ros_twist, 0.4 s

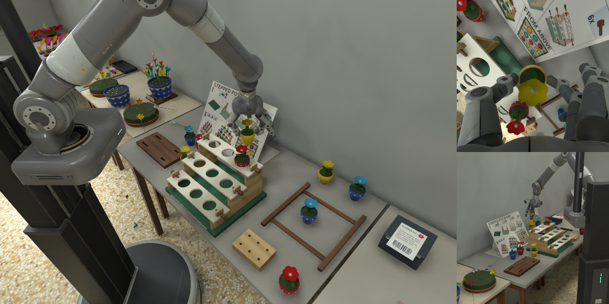R 561 316 231, -1 16 -99, 99 12 1, 53, tips 0 -40 176, 30 97 176, 0 37 178, -30 95 177. Base. Camera 583 -584 856, -9 77 -63, 100 7 -6

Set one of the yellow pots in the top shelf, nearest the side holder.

twist: {linear: {x: -0.216, y: -0.017, z: 0.066}, angular: {x: 0.00, y: 0.00, z: 0.05}}
gripper: {position: 0.039}
thumb: {thumb_x: 0.000, thumb_y: 0.000, thumb_z: 0.000}
index: {index_x: 0.000, index_y: 0.000, index_z: 0.000}
middle: {middle_x: 0.000, middle_y: 0.000, middle_z: 0.000}
ring: {ring_x: 0.000, ring_y: 0.000, ring_z: 0.000}
cmd_vel: {linear: {x: 0.000, y: 0.000}, angular: {z: 0.000}}
